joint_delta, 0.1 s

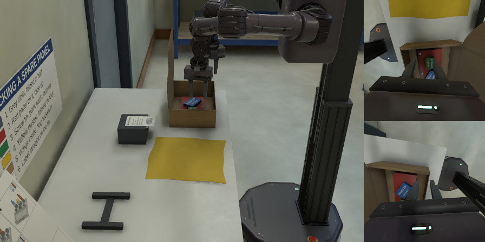R joints 105 44 -120 117 -69 1 57, 406 -184 941, 0 0 -100, -97 -23 0, 29. L joints 99 20 -112 97 -70 6 66, 465 60 941, 0 0 -100, 99 -16 0, 46. Torso joints 781. Base. Camera 465 1636 1714, 4 -87 -50, -100 -4 0

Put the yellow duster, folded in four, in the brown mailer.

R468417536422499519590500 L500570497546495481528495 B500500500
